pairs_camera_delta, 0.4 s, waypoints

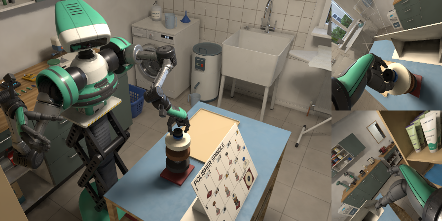R -350 61 884, 95 26 15, -4 61 -79, 96, tips 15 -12 123, 21 106 124, 4 106 125, -13 107 122, -28 104 102. L 57 92 1260, 1 82 57, -98 12 -16, 31, tips 15 -15 124, 15 -79 126, 6 -44 74, -10 -40 66, -21 -39 59. Base. Camera 1076, -2 -81 -58

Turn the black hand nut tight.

R: position x=+1 y=-1 z=+0 rotation rx=-0.1 ry=+0.0 rz=+0.0 thumb thumb_x=+0 thumb_y=+0 thumb_z=+0 | L: position x=-1 y=+0 z=+1 rotation rx=+0.5 ry=-13.0 rz=-9.8 grip=-1 thumb thumb_x=+0 thumb_y=-1 thumb_z=+0 index index_x=+0 index_y=+0 index_z=+0 middle middle_x=+0 middle_y=+0 middle_z=+0 ring ring_x=+0 ring_y=+0 ring_z=+0 little little_x=+0 little_y=+0 little_z=-1 | base forward=+0 left=+0 turn_left=+0.0
